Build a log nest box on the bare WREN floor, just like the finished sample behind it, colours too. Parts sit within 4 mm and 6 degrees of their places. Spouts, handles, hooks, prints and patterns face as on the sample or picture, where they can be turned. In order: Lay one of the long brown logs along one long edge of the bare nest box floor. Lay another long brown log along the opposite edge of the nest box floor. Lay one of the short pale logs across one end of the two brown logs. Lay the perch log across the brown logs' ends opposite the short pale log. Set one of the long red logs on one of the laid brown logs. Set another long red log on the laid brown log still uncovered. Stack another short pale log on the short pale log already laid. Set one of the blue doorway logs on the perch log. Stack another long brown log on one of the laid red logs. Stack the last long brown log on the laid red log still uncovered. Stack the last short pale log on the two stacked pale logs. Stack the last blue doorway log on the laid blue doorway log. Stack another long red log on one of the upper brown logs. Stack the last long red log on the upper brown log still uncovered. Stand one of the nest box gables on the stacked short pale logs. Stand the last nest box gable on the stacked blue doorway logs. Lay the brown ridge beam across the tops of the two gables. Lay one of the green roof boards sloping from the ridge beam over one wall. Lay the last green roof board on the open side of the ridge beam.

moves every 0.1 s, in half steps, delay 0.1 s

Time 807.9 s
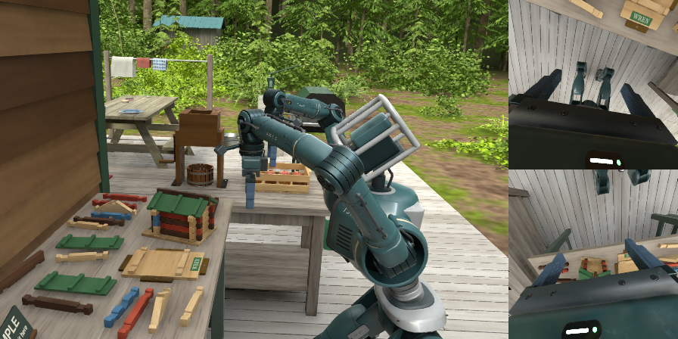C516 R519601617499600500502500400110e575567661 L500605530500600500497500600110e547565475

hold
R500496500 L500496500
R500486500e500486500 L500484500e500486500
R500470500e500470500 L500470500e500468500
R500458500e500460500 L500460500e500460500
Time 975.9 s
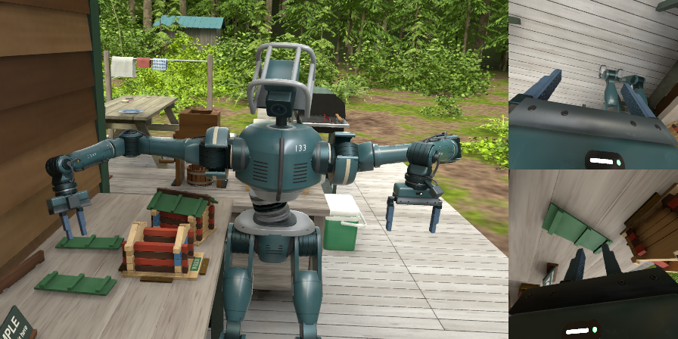C516 R371647548525593474573499569032e393592630 L613623529500600500400500502110e656578589

R430522503498560500500
R430522505496560501500
R426524508496560501500
R422526508496560501500
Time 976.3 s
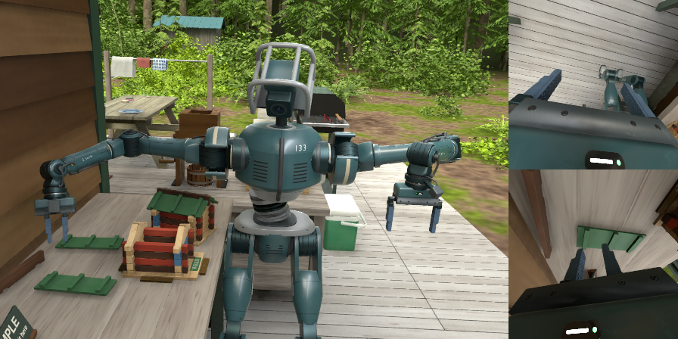C516 R356652549511592463596500528032e393592631 L613623529500600500400500502110e656578589

R412530509496556501500
R405534510496548502500
R420542506498532502500
R446544503500516502500
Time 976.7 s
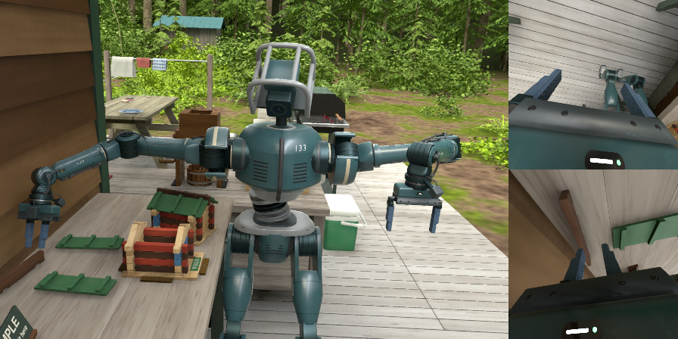C516 R336659551496591460599499489032e392592627 L613623529500600500400500502110e656578589

R472526500500506502500
hold
R500500500
hold
R500502500
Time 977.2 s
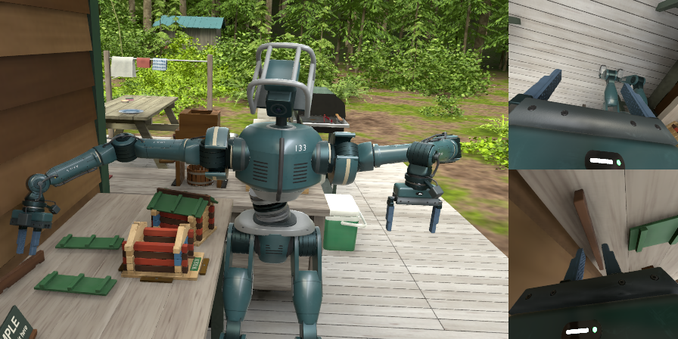C516 R331664551494591460599500484032e391594620 L613623529500600500400500502110e656578589

R501514494
R500526488
R500532486
R498532486
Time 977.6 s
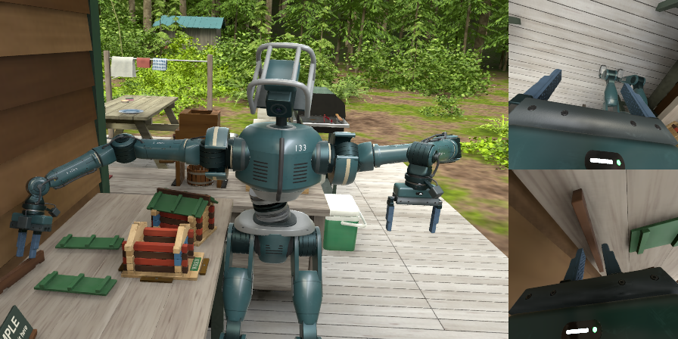C516 R331667550494591460599500485032e390594618 L613623529500600500400500502110e656578589

R496528488
R498524488
R499516492
hold
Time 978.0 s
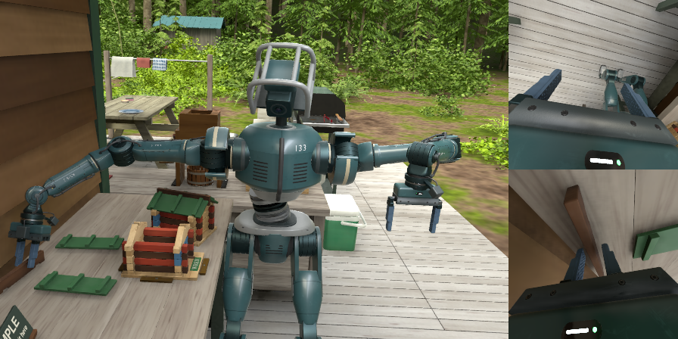C516 R331674547494591460599500485032e390595612 L613623529500600500400500502110e656578589

hold
hold
hold
R500500500500500500468
hold
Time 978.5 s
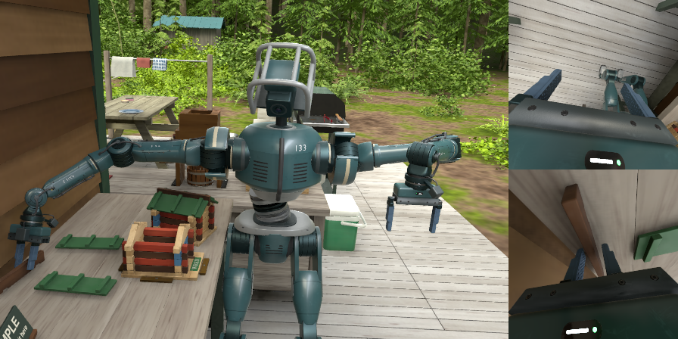C516 R331675546494591460599500485032e390595611 L613623529500600500400500502110e656578589

hold
hold
hold
hold
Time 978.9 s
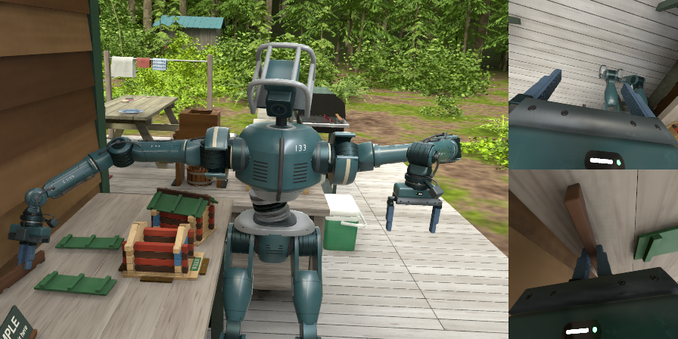C516 R331675546494591460599500485013e390595611 L613623529500600500400500502110e656578589

R502496502
R507476509500498500500
R518452514500496498500
R547436518500490498500e508492578
R575428519500480500500e516496595
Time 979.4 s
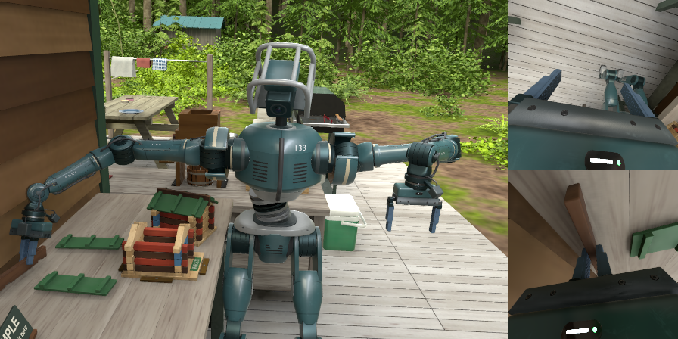C516 R333669548495592460599500486013e390594617 L613623529500600500400500502110e656578589

R591426518500462500500e519498584
R601430517500448498500
R605434517500442498500
R605434519500438498500
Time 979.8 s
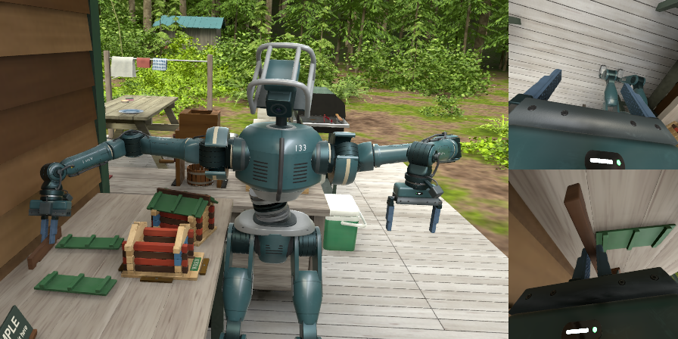C516 R351653553504591460599501512013e394593635 L613623529500600500400500502110e656577589

R603434517500438498500e512500529
R603436517500438498500e511504523
R603438519499438496500e508504515
R604446521501438496500
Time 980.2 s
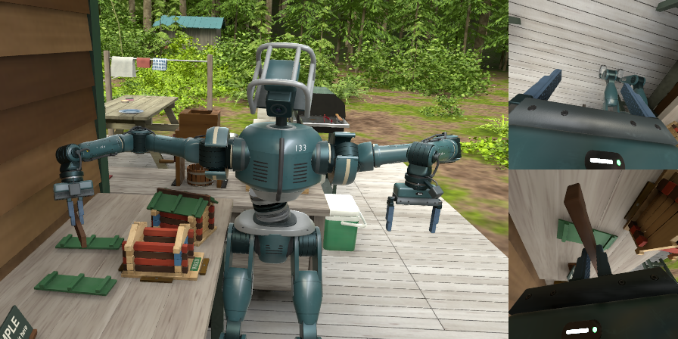C516 R373639557521592466584502555013e398592643 L613623529500600500400500502110e656578589

R603464519500438498500
R601482519500438498500
R602492521500438498500e500506500
R602496521499438496500e498510496
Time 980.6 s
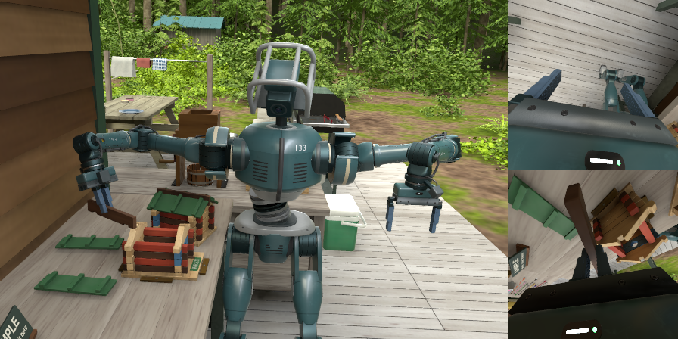C516 R395630562533592479550501586013e399592646 L613623529500600500400500502110e656577589

R606498523499442496500e497506494
R606502523502450498500e497502494
R587514517502466498500e496500497
R564524512500482498500e498500500
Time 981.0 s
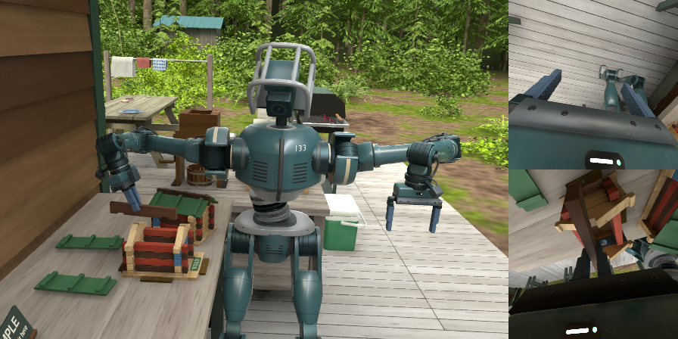C516 R418630568539592495510501599013e399593645 L613623529500600500400500502110e656578589

R533518506500492498500
hold
R502500500
hold
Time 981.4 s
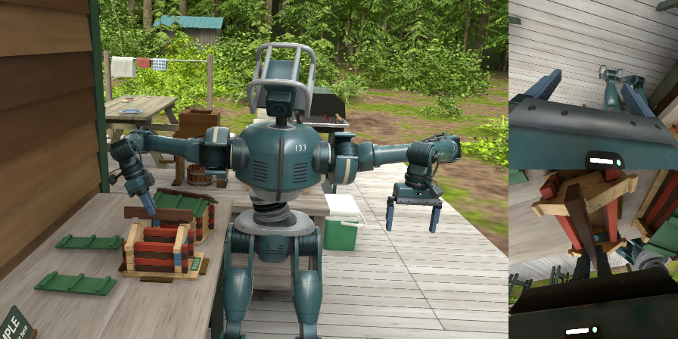C516 R426634570539592499501501600013e399593645 L613623529500600500400500502110e656578589

R500500500
R500510500
R500518498
R500518498
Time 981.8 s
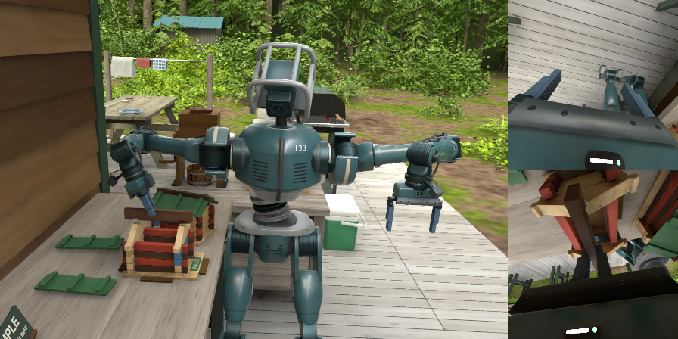C516 R426635569540592499501501600013e399593645 L613623529500600500400500502110e656578589

R500514500
R500510500
R500510500
R500510500
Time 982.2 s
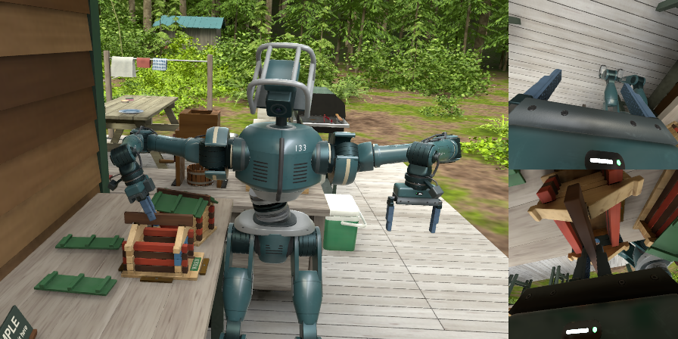C516 R426638569540592499501501600013e399593646 L613623529500600500400500502110e656578589

R500510500
R500510500
R500510500
R500510500
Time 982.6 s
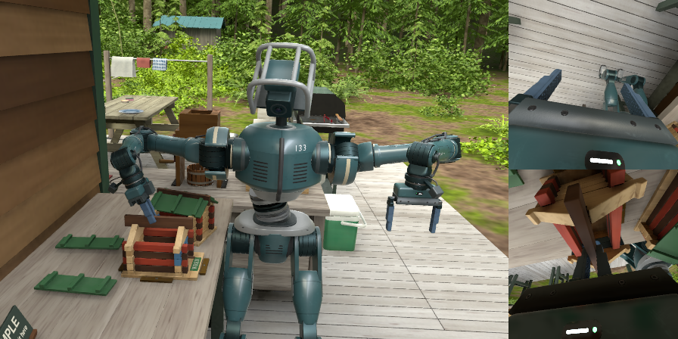C516 R426640569540592499501501600013e399592646 L613623529500600500400500502110e656578589

R500510500
hold
R500502500
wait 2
R500502500500500500519
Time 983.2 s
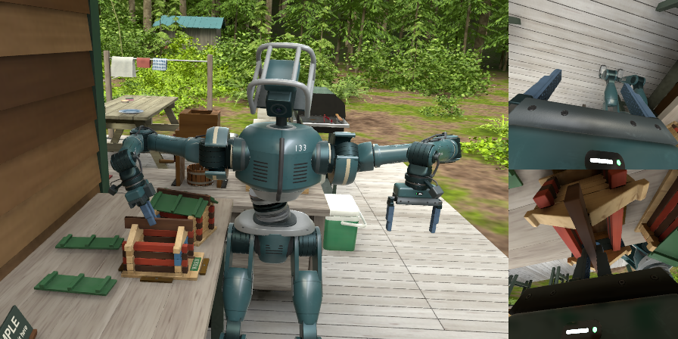C516 R427642569540592499501501600013e399592646 L613623529500600500400500502110e656578589

hold
hold
hold
R498486500
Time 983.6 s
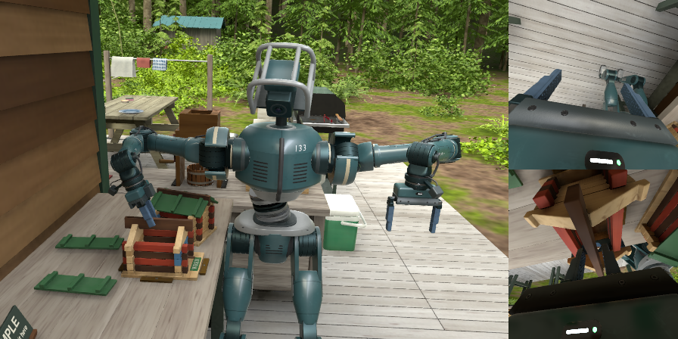C516 R427642569540592499501501600032e399592646 L613623529500600500400500502110e656578589

R492460499e498508496
R481446492500496500500e490510487
R470448484500490502500
R458462475499478504500
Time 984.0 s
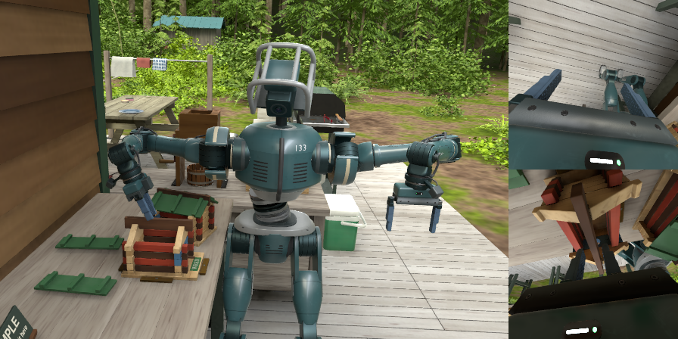C516 R424635569539592499500501600032e398593644 L613623529500600500400500502110e656578589

R451482466499464508500
R446500461498454512500
R446510461496448515500
R447514463496446515500
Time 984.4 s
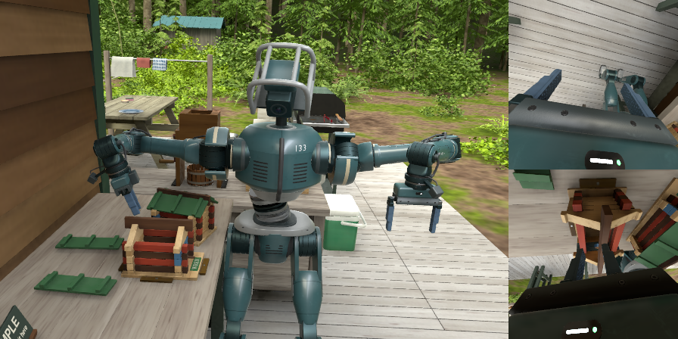C516 R414630562533594507475501597032e393592632 L613623529500600500400500502110e656578589

R447520463494446513500
R447530463492446513500
R446540461490446513500
R446548459487446512500
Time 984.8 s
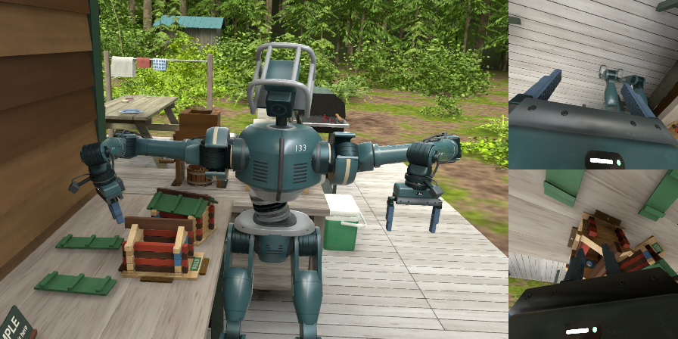C516 R402634553518597514438500578032e391592621 L613623529500600500400500502110e656578589

R446558461487446510500
R446564459487444510500
R446566457485444508500
R446568457485448506500
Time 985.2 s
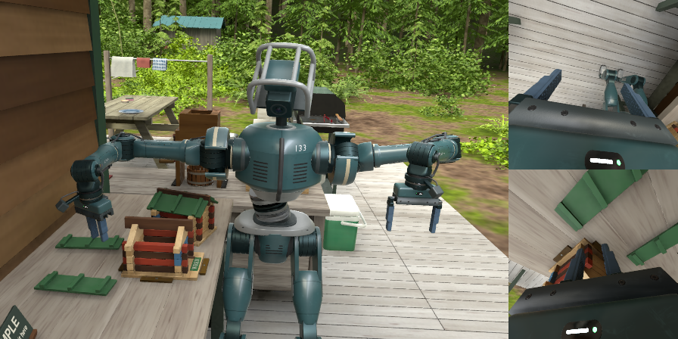C516 R390646543506599510411500546032e390592614 L613623529500600500400500502110e656578589

R446574455485454506500
R452572460488464504500
R466566472492480503500
R480546484496492502500
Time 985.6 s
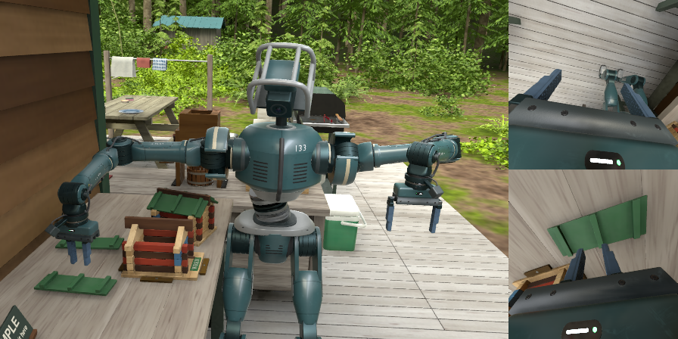C516 R380660535501600503401500515032e390594607 L613623529500600500400500502110e656578589

R491520495
R498504500498500500500
hold
hold
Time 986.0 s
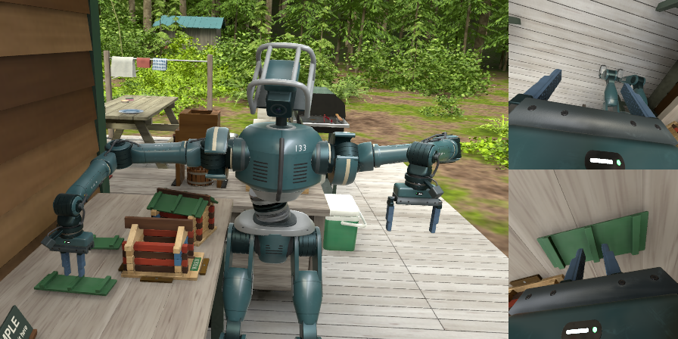C516 R376668532500600500400500509032e390595604 L613623529500600500400500502110e656578589

R502514502
R502526504
R500528502
R500524500
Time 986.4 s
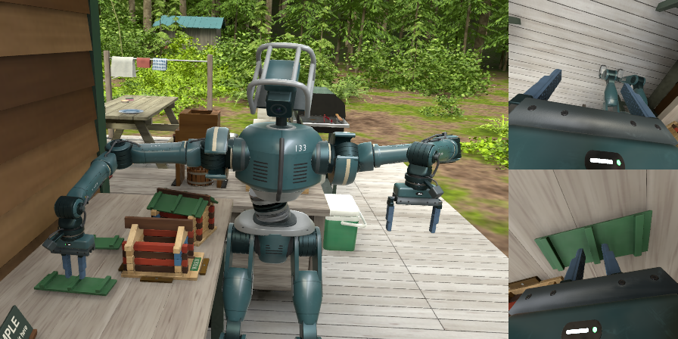C516 R377671532500600500400500509032e390595604 L613623529500600500400500502110e656578589

R500516500
R500504500
hold
hold
R500500500500500500468
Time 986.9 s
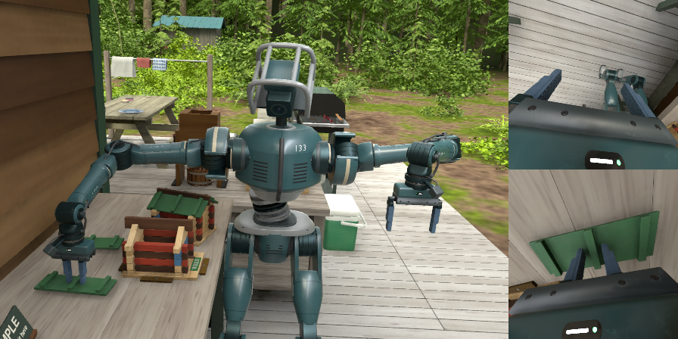C516 R377675532500600500400500509032e390596603 L613623529500600500400500502110e656578589

hold
hold
hold
hold
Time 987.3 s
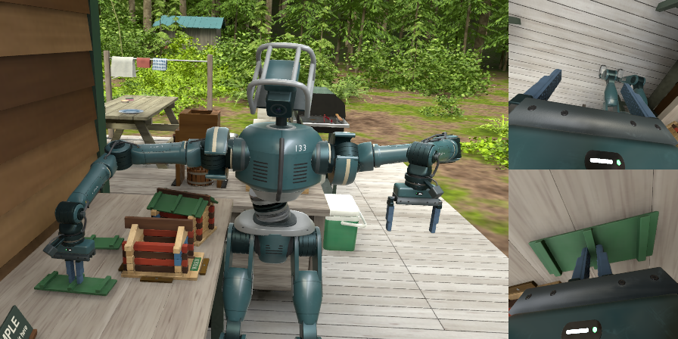C516 R377675532500600500400500509013e390596603 L613623529500600500400500502110e656578589

hold
R500496500
R502474500
R504444501
R507416505500500498500
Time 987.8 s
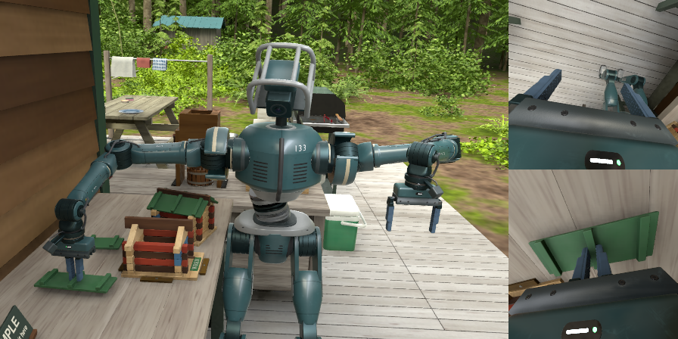C516 R377671532500600500400500509013e390596604 L613623529500600500400500502110e656578589

R507396509
R509386511
R512386513502500500500
R516396516504498499500
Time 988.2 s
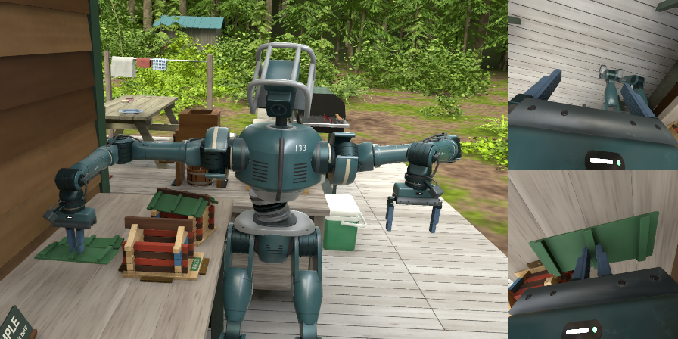C516 R379647534500600500400500509013e390593609 L613623529500600500400500502110e656578589

R521414523506498497500
R539442539514498496500
R553466554520498497500e500504514
R546484542516498500500e500506512
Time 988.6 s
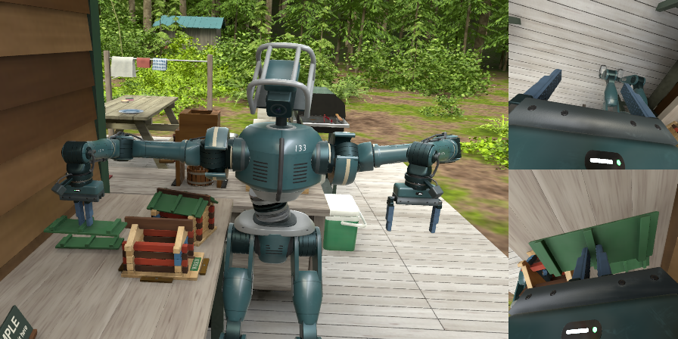C516 R384632540501600505400501508013e390592612 L613623529500600500400500502110e656578589

R529494524512498498500
R522498515510498497500
R522498513508500499500
R524498515508500499500
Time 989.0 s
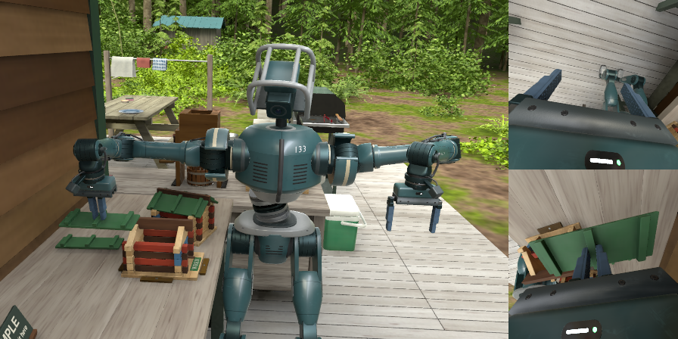C516 R392629548501599516400500506013e390592613 L613623529500600500400500502110e656578589

R524498515508498499500
R522496515508498499500
R520494514508500499500e502492502
R522494513508500501500e502484502
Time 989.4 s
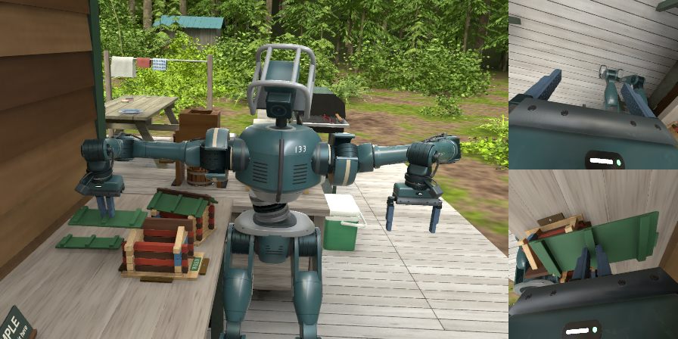C516 R397629551502598522400500506013e390592613 L613623529500600500400500502110e656578589

R524496511508498501500e500480500 Le498494500
R525496509508498501500e501480496 Le498500500
R527494509510498499500e503482492
R531492506510498499500e503480490
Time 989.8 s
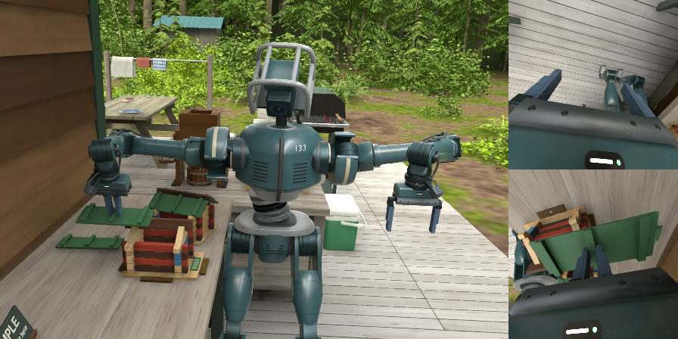C516 R402628554501596528400500505013e390589613 L613623529500600500400500502110e656577589

R529496506508498501500e502480488
R527498507508498501500e501486492
R527496507508498499500e502482488
R529496504508498499500e502484486
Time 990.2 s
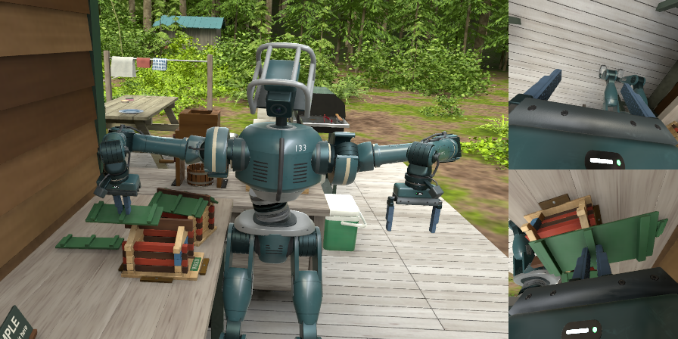C516 R408628556501594534400500504013e390585610 L613623529500600500400500502110e656577589

R531496504508498499500e502488484
R535496504510498499500e505472479
R542498501510498501500e513442474
R548500498510498501500e520426467
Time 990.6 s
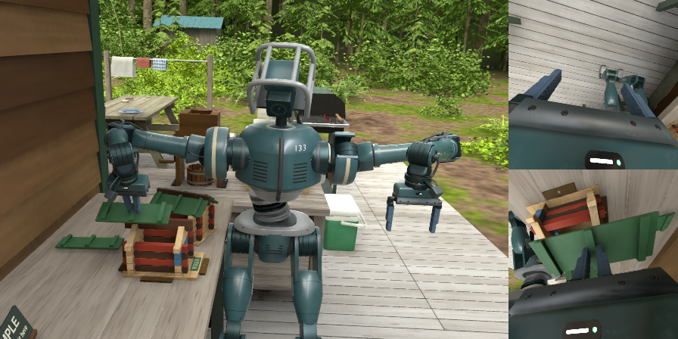C516 R415627557501591541400500503013e391580607 L613623529500600500400500502110e656577589

R550498498512498498500e525426462
R548506498510500499500e529434460
R548526496508500499500e527450458
R542544497
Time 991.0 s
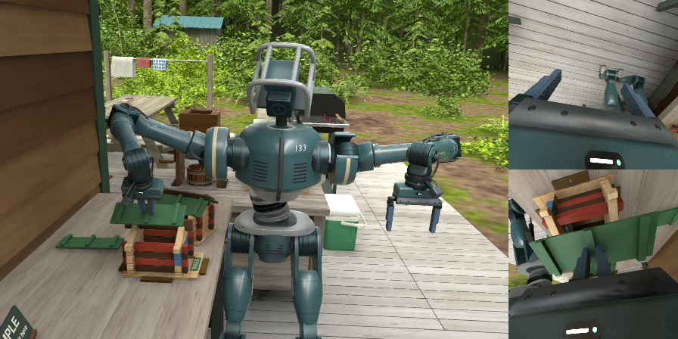C516 R426628557501588548400500502013e396564598 L613623529500600500400500502110e656577589

R522558499502500500500
R506554501
R500528500
R500506500
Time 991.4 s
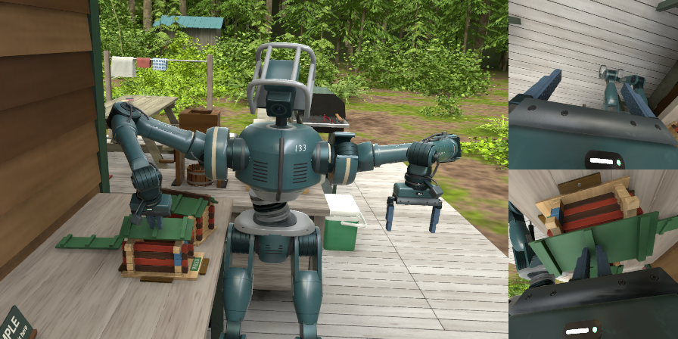C516 R430639557501587550400500502013e399562590 L613623529500600500400500502110e656577589

hold
hold
R498500500
R496502502
R497504504500502500500
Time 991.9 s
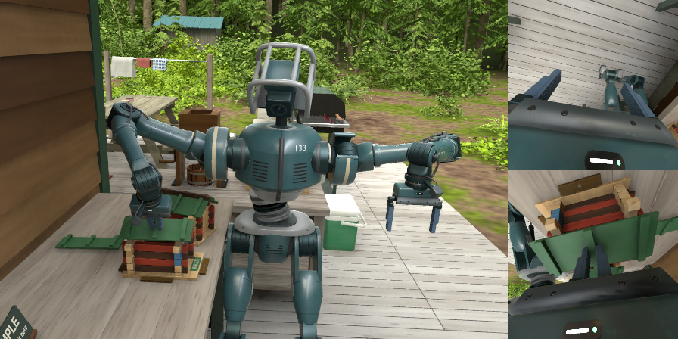C516 R430640557501587550400500502013e399562590 L613623529500600500400500502110e656577589

R497506504
R496504502
R496504502
R496504502
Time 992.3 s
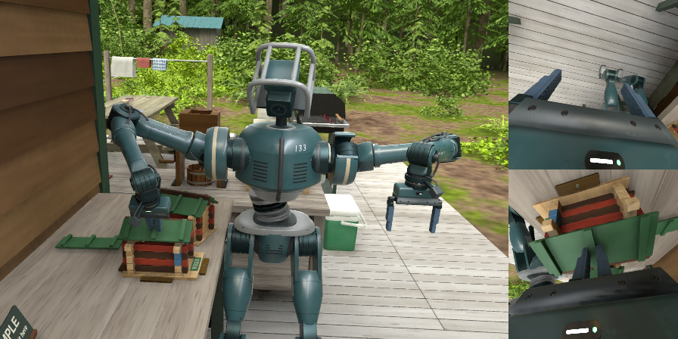C516 R430641558501587550400500503013e398563591 L613623529500600500400500502110e656577589

R496504502502502500500
R498506502
R498508502500500500500
R500508500
